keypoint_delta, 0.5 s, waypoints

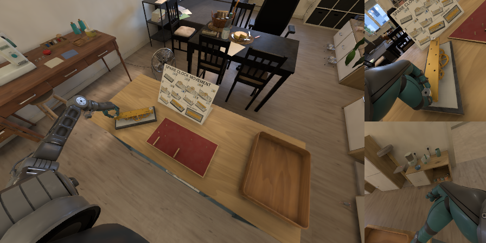R 503 495 -317, 26 57 78, 83 29 -49, 96, tips 15 -12 123, 21 106 124, 4 106 125, -13 107 122. L -469 696 474, -1 100 -1, -73 -1 -69, 18, tips 16 -31 124, 24 -63 125, 6 -64 125, -10 -42 57. Base. Head 36 59. Camera 787, 0 85 52, 100 0 0

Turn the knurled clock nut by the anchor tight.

R500500501 L499500501505501527497501473t499484495i499506498m500507498r500499499 E500500
